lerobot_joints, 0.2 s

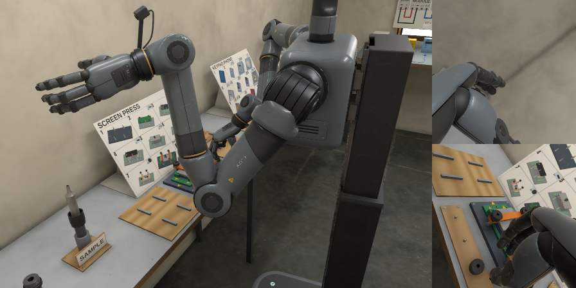R joints 70 71 -125 138 -11 -50 104, 360 -101 887, 1 0 -100, 88 47 1, 29, tips 17 24 124, 26 69 124, 6 70 125, -13 40 67. L joints 25 19 14 140 -23 -98 108, 483 431 1347, 98 6 -16, 9 -98 16, 96, tips 17 13 122, 29 -106 123, 6 -107 125, -18 -107 121. Torso joints 730. Base. Camera -35 920 1545, 34 -81 -48, -93 -37 -3
{"right_j1.pos": 70.4, "right_j2.pos": 70.9, "right_j3.pos": -125.5, "right_j4.pos": 137.8, "right_j5.pos": -10.9, "right_j6.pos": -49.8, "right_j7.pos": 103.8, "right_grip.pos": 30, "right_thumb_x.pos": 16.7, "right_thumb_y.pos": 23.9, "right_thumb_z.pos": 123.7, "right_index_x.pos": 25.6, "right_index_y.pos": 69.5, "right_index_z.pos": 124.5, "right_middle_x.pos": 5.6, "right_middle_y.pos": 69.9, "right_middle_z.pos": 124.8, "right_ring_x.pos": -13.1, "right_ring_y.pos": 40.1, "right_ring_z.pos": 66.7, "left_j1.pos": 25.1, "left_j2.pos": 19.0, "left_j3.pos": 14.4, "left_j4.pos": 140.0, "left_j5.pos": -22.7, "left_j6.pos": -98.4, "left_j7.pos": 107.6, "left_grip.pos": 100, "left_thumb_x.pos": 16.9, "left_thumb_y.pos": 12.6, "left_thumb_z.pos": 122.0, "left_index_x.pos": 29.1, "left_index_y.pos": -106.0, "left_index_z.pos": 123.5, "left_middle_x.pos": 5.6, "left_middle_y.pos": -106.9, "left_middle_z.pos": 124.6, "left_ring_x.pos": -18.0, "left_ring_y.pos": -107.0, "left_ring_z.pos": 121.0, "t1.pos": 730.4, "forward.pos": 0.0, "left.pos": 0.0, "turn_left.pos": 0.0}

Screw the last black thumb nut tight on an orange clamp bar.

{"right_j1.pos": 67.3, "right_j2.pos": 69.1, "right_j3.pos": -126.3, "right_j4.pos": 133.5, "right_j5.pos": -15.8, "right_j6.pos": -46.8, "right_j7.pos": 104.5, "right_grip.pos": 30, "right_thumb_x.pos": 16.2, "right_thumb_y.pos": 24.1, "right_thumb_z.pos": 123.8, "right_index_x.pos": 25.4, "right_index_y.pos": 69.4, "right_index_z.pos": 124.5, "right_middle_x.pos": 5.6, "right_middle_y.pos": 69.8, "right_middle_z.pos": 124.9, "right_ring_x.pos": -13.1, "right_ring_y.pos": 40.1, "right_ring_z.pos": 66.8, "left_j1.pos": 25.2, "left_j2.pos": 19.0, "left_j3.pos": 14.5, "left_j4.pos": 139.8, "left_j5.pos": -22.7, "left_j6.pos": -98.3, "left_j7.pos": 107.7, "left_grip.pos": 100, "left_thumb_x.pos": 16.8, "left_thumb_y.pos": 12.6, "left_thumb_z.pos": 122.0, "left_index_x.pos": 29.1, "left_index_y.pos": -105.9, "left_index_z.pos": 123.5, "left_middle_x.pos": 5.6, "left_middle_y.pos": -106.9, "left_middle_z.pos": 124.6, "left_ring_x.pos": -18.0, "left_ring_y.pos": -107.0, "left_ring_z.pos": 121.0, "t1.pos": 730.3, "forward.pos": 0.0, "left.pos": 0.0, "turn_left.pos": 0.0}
